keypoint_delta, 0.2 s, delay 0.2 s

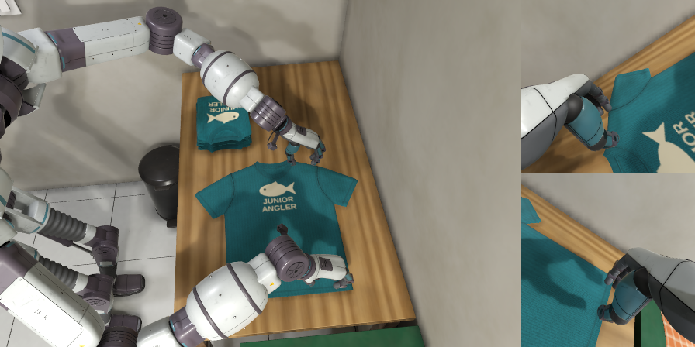R 145 1131 431, -1 100 0, 100 1 8, 48, tips 22 23 153, 30 92 154, 6 93 154. L 112 1123 854, 0 100 0, -100 0 -9, 49, tips 22 -23 153, 30 -92 154, 6 -93 154. Base. Camera 1181, -2 81 58, 100 3 0

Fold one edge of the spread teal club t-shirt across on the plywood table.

R500509501498500499507499500t500499500i500500500m500500500 L499509501498501498507500499t500500500i500500500m500500500 B500500500
